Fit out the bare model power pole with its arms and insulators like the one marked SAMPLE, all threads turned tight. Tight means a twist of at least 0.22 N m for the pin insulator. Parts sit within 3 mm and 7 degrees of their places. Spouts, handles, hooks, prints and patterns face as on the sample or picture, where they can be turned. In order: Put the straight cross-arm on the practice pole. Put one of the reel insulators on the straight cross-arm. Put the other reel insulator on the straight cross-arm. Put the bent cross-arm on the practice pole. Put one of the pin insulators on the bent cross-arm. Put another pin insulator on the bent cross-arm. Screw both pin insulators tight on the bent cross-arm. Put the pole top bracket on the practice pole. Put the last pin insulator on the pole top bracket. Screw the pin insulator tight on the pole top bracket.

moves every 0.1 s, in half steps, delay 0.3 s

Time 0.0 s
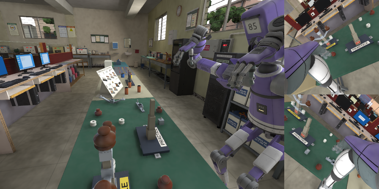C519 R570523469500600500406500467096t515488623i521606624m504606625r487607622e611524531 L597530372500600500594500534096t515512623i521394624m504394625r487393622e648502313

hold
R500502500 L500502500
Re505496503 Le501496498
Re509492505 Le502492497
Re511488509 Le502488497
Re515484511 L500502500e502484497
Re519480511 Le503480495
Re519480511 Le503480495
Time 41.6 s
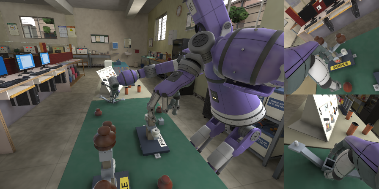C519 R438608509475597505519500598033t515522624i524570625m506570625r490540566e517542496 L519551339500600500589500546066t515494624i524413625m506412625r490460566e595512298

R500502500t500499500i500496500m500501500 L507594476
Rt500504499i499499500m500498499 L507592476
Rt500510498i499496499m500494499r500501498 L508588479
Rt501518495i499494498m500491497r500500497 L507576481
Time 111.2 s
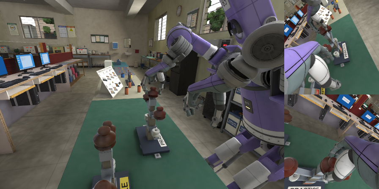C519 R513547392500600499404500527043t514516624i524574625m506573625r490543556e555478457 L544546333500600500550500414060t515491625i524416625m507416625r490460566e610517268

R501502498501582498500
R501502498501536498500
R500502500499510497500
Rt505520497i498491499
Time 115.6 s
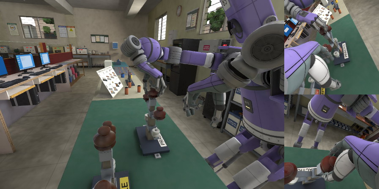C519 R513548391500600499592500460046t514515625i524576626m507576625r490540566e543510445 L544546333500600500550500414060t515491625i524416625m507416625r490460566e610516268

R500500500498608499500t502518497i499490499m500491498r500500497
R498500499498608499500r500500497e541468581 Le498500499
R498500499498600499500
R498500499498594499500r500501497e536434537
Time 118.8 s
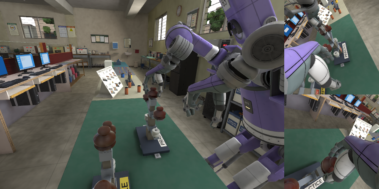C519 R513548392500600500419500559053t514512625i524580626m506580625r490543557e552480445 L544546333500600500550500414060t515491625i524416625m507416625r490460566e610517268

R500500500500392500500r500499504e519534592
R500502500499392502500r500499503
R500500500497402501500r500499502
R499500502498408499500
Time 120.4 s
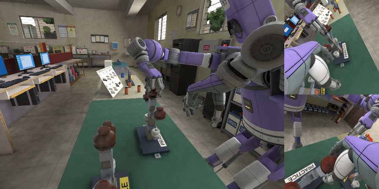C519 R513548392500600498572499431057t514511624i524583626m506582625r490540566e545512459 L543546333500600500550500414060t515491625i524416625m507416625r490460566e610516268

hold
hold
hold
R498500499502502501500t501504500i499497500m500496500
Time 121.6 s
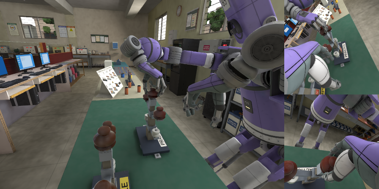C519 R513548391500600499594500465045t515516625i524576626m506576626r490540566e543510442 L544546333500600500550500414060t515491625i524416625m507416625r490460566e610517268

R499500502498606499500t503517497i499491499
R500500500498608499500t503518496i499489498m499490497r500500497e539480601
R500500500498608499500m499489497r500500497
R500500500498602499500
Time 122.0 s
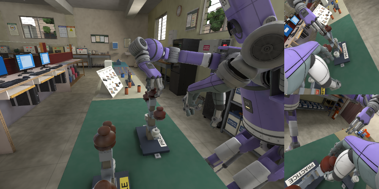C519 R513548392500600500551500414043t514518624i524576626m507576625r490540564e545510461 L543546333500600500550500414060t515491625i524416625m507416625r490460566e610517268

R500500500497594501500m500491498r500501497e534436536
R500500500499590502500
R500500500500588500500
R500500500499586497500r500501497
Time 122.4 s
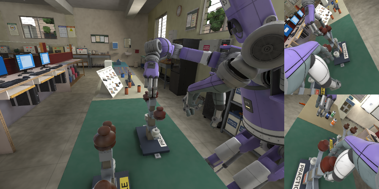C519 R513548392500600500478500403043t514517624i524575625m506574625r490540561e553504478 L544546333500600500550500414060t515491625i524416625m507416625r490460566e610516268

R500500500498590499500e495474472
R500500500500594500500
R498500499500600500500
R498502499500604500500t504519497r500501499
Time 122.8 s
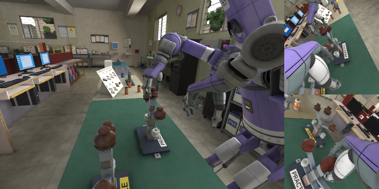C519 R513548392501600499423500436043t514517624i524575625m506575625r490542557e558489478 L543546333500600500550500414060t515491625i524416625m507416625r490460566e610517268

R498500499501608498500e481470401
R498500499501608498500
R498500499503610499500
R500500500503610499500e488500398
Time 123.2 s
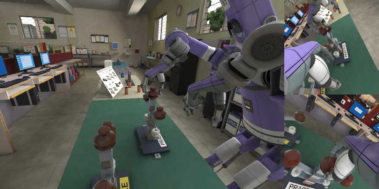C519 R513549392500600498400500504043t514517624i524575625m506574625r490543556e554485467 L544546333500600500550500414060t515491625i524416625m507416625r490460566e610517268

R501502498501610498500e494502402
R499502497501600498500
R499500497501562498500
R501500498501522498500
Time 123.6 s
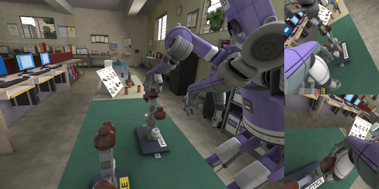C519 R513549392500600498433501575043t514516624i524574625m506574625r490543555e551482446 L544546333500600500550500414060t515491625i524416625m507416625r490460566e610517268

hold
Rt505519497i498491499
hold
hold
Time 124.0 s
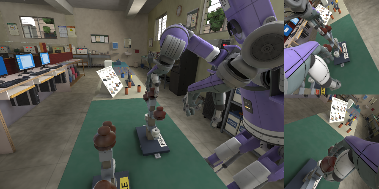C519 R513549392500600499465501594043t515517624i524574625m506574625r490543555e551484436 L543546333500600500550500414060t515491625i524416625m507416625r490460566e610517268

R498502499t502510499i500495499m500496499
R498502499500494500500t499500500i501500500m500499500
R498502499500480500500t499499500i501501500m500501500e504490509
R500502500500462500500t499498500i500501500m500502500
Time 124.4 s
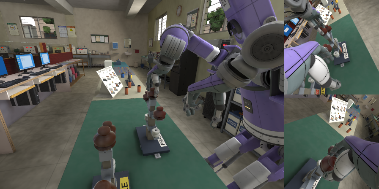C519 R513548392500600499465501594043t516517625i523575626m506574625r490543555e550484435 L544546333500600500550500414060t515491625i524416625m507416625r490460566e610517268

R500500500500432500500t499498500i500502500m500502500
R500500500500406500500t500497500i500503500m500503500
R500500500499396502500t500496500i500506500m500507500r500498504e502510596
R500500500499392502500i500504500r500497506
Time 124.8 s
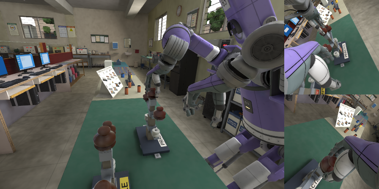C519 R513549392500600499446501584047t516515625i524577626m506576625r490543555e551482438 L544546333500600500550500414060t515491625i524416625m507416625r490460566e610517268

R500500500499392502500t500499500m500504500r500498508
R500500500500390500500e518526601
R500500500500392500500r500500504
R499500502499396502500r500500503
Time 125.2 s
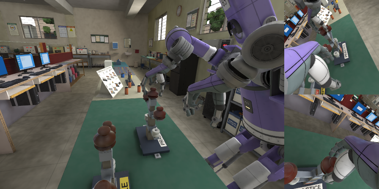C519 R513549392500600499403500523056t515511625i524582626m506582625r490541560e552484456 L543546333500600500550500414060t515491625i524416625m507416625r490460566e610517268

R499502502498402499500e514540559
R497500501498406499500
R498498499498412499500
R497500501499410502500e484568507
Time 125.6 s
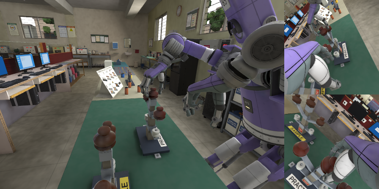C519 R514549392500600500415500447056t515511625i524582626m506583625r490540565e556491475 L544546333500600500550500414060t515491625i524416625m507416625r490460566e610517268

R497502501499408502500
R499502502500404500500
R500500500500398500500
R501500498500396500500
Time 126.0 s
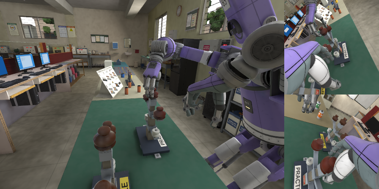C519 R513548392500600499466499406056t515511625i524582626m506583625r490540566e555501481 L544546333500600500550500414060t515491625i524416625m507416625r490460566e610517268

R501502498499392502500e464514407
R501502498501392503500
R500500500502392504500e477486385
R500500500502392504500
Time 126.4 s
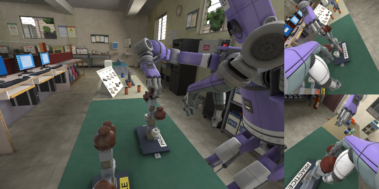C519 R513548392501600499540499409056t515511625i524582626m506583625r490540566e548512470 L543546333500600500550500414060t515491625i524416625m507416625r490460566e610517268

R500498500503406502500e497482394
R500500500503444502500
R499498502503482502500
R498500503
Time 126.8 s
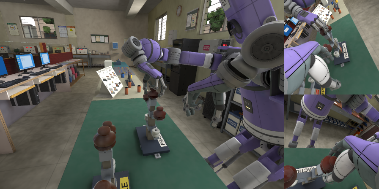C519 R514549391500600497593499464056t515511625i524582626m506583625r490540566e543511447 L543546333500600500550500414060t515491625i524416625m507416625r490460566e610517268

R499500502502500501500
hold
Rt500503500i500496500m500496500
R498500499502502501500t500505500i500495500m500495500
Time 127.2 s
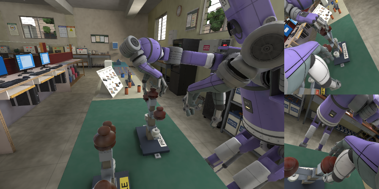C519 R513549392500600499598499479056t515511625i524582626m506583625r490540566e543510439 L544546333500600500550500414060t515491625i524416625m507416625r490460566e610517268

R498500499500506500500i500495500
R500500500500508500500t499504500i500494500m500495500
R502502501500512500500t499504500i500494500m501495500
R500500500500526500500t500504500i499499500m501498500
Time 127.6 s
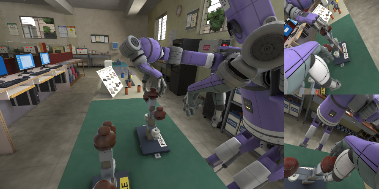C519 R513548392500600499598500478049t516514625i524578626m506579625r490540566e543510439 L543546333500600500550500414060t515491625i524416625m507416625r490460566e610517268

R497500501500548500500t501505499i499498499m500499499e502498552
R497502501500576500500t502512498i499495499m500496499r500500497
R500502500500596500500t502517497i499490498m499491498
R500500500498608499500e523502615
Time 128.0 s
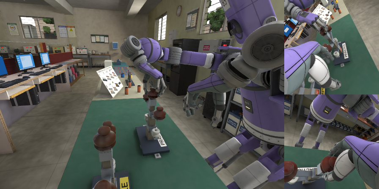C519 R513548391500600499593500463046t514516625i524576626m507577626r490540566e543510442 L544546333500600500550500414060t515491625i524416625m507416625r490460566e610517268

R500500500498608499500t502517497i499488498m499490498r500500497
R500500500498608499500e537480596
R498500499498604499500m500491498r500500497
R497500501498600499500i498490499r500501497e538454559
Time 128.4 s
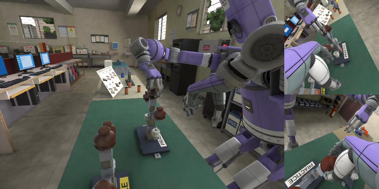C519 R513549392500600500546500411043t515518624i524576625m506576625r490540563e546510463 L544546333500600500550500414060t515491625i524416625m507416625r490460566e610517268

R498500499497594501500e534432533
R500502500498588499500t500518497r500501497
R500502500498588499500e522428494
R500502500498588499500e508452482
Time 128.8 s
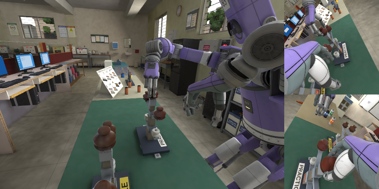C519 R513549392500600500474500403043t516517624i524575626m506575625r490541559e553504479 L544546333500600500550500414060t515491625i524416625m507416625r490460566e610517268

R500502500498592499500r500501498e491484472
R497502501498594499500
R497502501501600498500
R497502501501606498500e480464410
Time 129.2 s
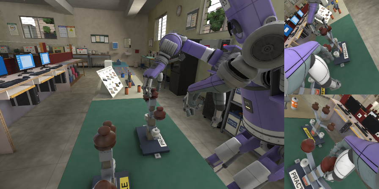C519 R513549392500600499421499439043t514517624i524575626m506575625r490542557e558490478 L544546333500600500550500414060t515491625i524416625m507416625r490460566e610517268

R497502501501610498500
R499502502500610500500t503518497i499491498
R500502500500608500500e486494401
R500502500501608498500e490498402
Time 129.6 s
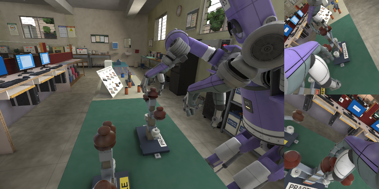C519 R513549392500600499400500508043t514517625i524574626m506575625r490543555e554485466 L544546333500600500550500414060t515491625i524416625m507416625r490460566e610517268

R500502500501608498500e494504406
R500502500501596498500
R501502498499554497500
hold
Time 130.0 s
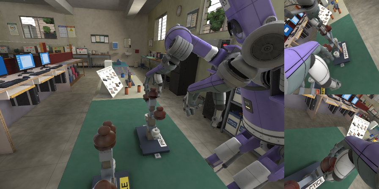C519 R513549392499600499437500577043t515516625i524574626m506575625r490543555e551483445 L544546333500600500550500414060t515491625i524416625m507416625r490460566e610517268

Rt503519496m500493498
R500500500500500500500
Rt502513498i499495499m500495499
R498500499500498500500t500503500i500498500m500498500
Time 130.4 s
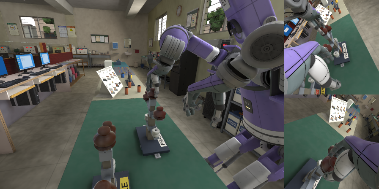C519 R513549392500600499466501594043t515517625i524574626m506575625r490543555e550485436 L543546333500600500550500414060t515491625i524416625m507416625r490460566e610517268

R498500499500490500500t500499500i500501500m500501500
R498502499500476500500t500498500i500501500m500501500
R500502500500456500500t500498500i500502500m500502500e506484529
R500500500500426500500t500498500i500502500m500503500
R500500500500404500500t500495500i500507500m500506500r500499503
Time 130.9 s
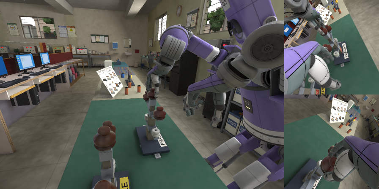C519 R513549392500600499463501593045t514515625i524575626m506576625r490543555e550485436 L544546333500600500550500414060t515491625i524416625m507416625r490460566e610517268

R500500500499394502500i500506500r500499505e511494592
R500498500499392502500t500498500r500499506
R502500501500392500500r500499506e517512602
R500500500498394499500t500501500r500499505
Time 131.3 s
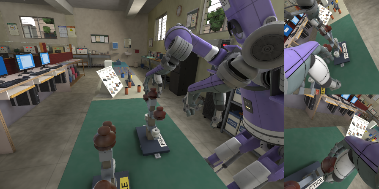C519 R513549392500600500423500564051t515513625i524578626m506579625r490542556e551482446 L544546333500600500550500414060t515491625i524416625m507416625r490460566e610517268

R500500500498394499500r500499504e519536592
R499502502499396502500
R499500502499404502500
R497500501498410499500
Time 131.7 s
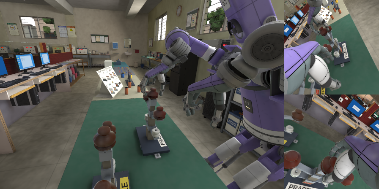C519 R513549391500600500401500489057t515510625i524582626m506582625r490541563e555485467 L544546333500600500550500414060t515491625i524416625m507416625r490460566e610517268

R498500499498414499500
R498500499500416500500e484566507
R497500501500412500500e474582489
R499502502500402500500
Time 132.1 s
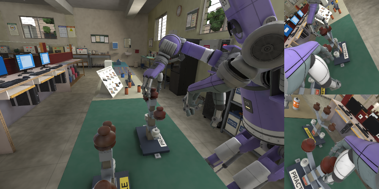C519 R513549392500600500433500425057t515511625i524582626m506582625r490540566e557494480 L544546333500600500550500414060t515491625i524416625m507416625r490460566e610517268

R500502500499394502500
R501498498499390502500
R501502498502392501500e466512404
R501502498501392503500e470490392
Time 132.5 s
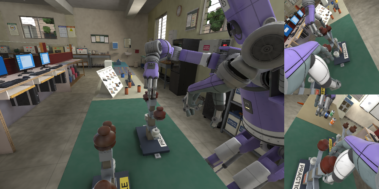C519 R513549392501600500493500400057t515511625i524582626m506582625r490540566e552509477 L544546333500600500550500414060t515491625i524416625m507416625r490460566e610518268

R501500498501390503500
R500502500503390502500e488482377
R500500500503410502500e498470400
R500498500503448502500
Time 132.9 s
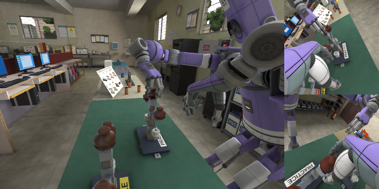C519 R513549392500600498566499425057t515511625i524582626m506582625r490540566e545513459 L543546333500600500550500414060t515491625i524416625m507416625r490460566e610517268

hold
hold
hold
R500500500502502501500t500504500i500496500m500495500
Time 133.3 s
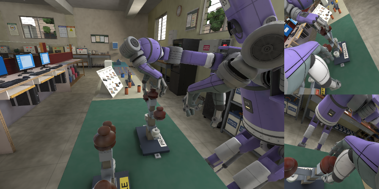C519 R514549391501600498598499479057t515511625i524582626m506582625r490540566e543509439 L543546333500600500550500414060t515491625i524416625m507416625r490460566e610517268

R500500500500504500500t500505500i500495500
R500500500500508500500i500495500m500495500
R500500500500512500500t500504500i500495500m500495500
R500500500500524500500t500504500i500494500m500495500
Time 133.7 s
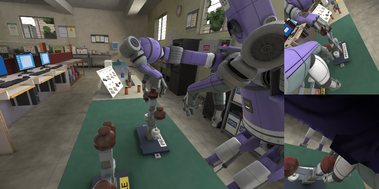C519 R513549392500600499598500479056t515511625i524582626m506582625r490540566e543509439 L543546333500600500550500414060t515491625i524416625m507416625r490460566e610517268

R500500500500542500500t500504500i499499500m500495500
R499500502500570500500t501506499i499497499m500498499e505502579
R497502501500594500500t502513498i499494499m500496498r500500497
R497500501498604499500t502518496i499491498m500493497e524494614
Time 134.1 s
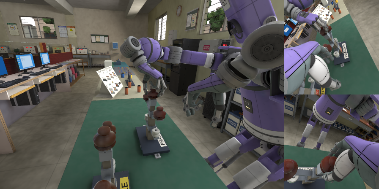C519 R513549391500600499595500469046t515515625i524576626m506576626r490540566e543509442 L543546333500600500550500414060t515491625i524416625m507416625r490460566e610517268

R499500502498608499500t502516497m500492498
R500500500498608499500t501517497i499489498m500490498r500500497
R500500500498606499500e540464579 Le500502500
R500500500498602499500t502517497m500491498r500500497
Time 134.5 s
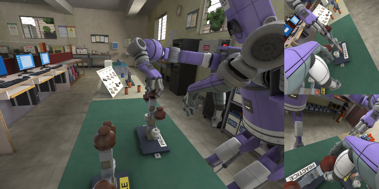C519 R513549392500600500559500419043t515518624i524576625m506576625r490540563e546509461 L543546333500600500550500414060t515491625i524416625m507416625r490460566e610517268

R500500500498594499500e535434534
R498500499497588501500r500501497e532420512
R500500500498584499500
R500500500499584497500e511450481
